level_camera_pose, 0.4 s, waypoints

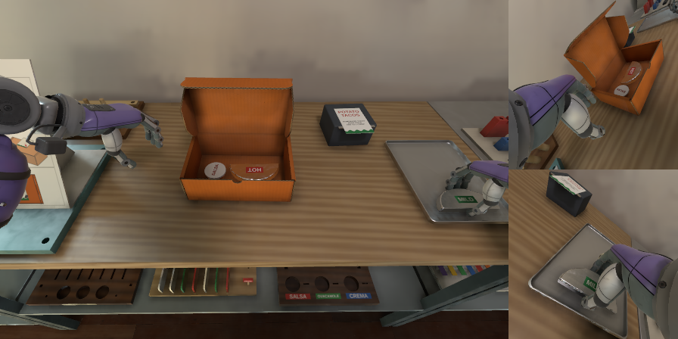R 481 440 309, 0 100 0, -2 0 100, 55, tips 15 11 125, 21 80 125, 4 81 125, -12 81 122. L -230 332 350, 8 99 12, -58 15 -80, 52, tips 15 -13 124, 21 -80 125, 4 -80 125, -13 -81 122. Base. Head 0 48. Camera 1301, 0 74 67, 100 0 0
R620610327500600500498500600055t500500500i500500500m500500500r500500500 L443583337508599512442515420052t500500500i500500500m500500500r500500500 B500500500 E500500

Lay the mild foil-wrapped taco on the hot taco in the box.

R620608327500600500499500600039t501508500i500496500m501499500r500496500 L442583337508599512442515420052
